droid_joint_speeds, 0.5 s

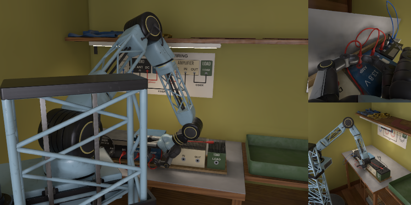R joints 50 50 -24 117 -108 -68 2, 413 -411 51, 57 44 -70, 43 56 71, 4, tips 0 -13 158, 30 121 161, 0 14 162, -30 124 157. Torso joints 540. Base. Camera -719 98 636, 88 -40 -24, -41 -91 1

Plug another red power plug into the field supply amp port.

[-0.01, 0.02, 0.00, -0.06, -0.04, -0.03, 0.05, 1.00, 0.000, 0.000, 0.000, 0.000, 0.000, 0.000, 0.000, 0.000, 0.000, 0.000, 0.000, 0.000, 0.000, 0.000, 0.000, 0.000]
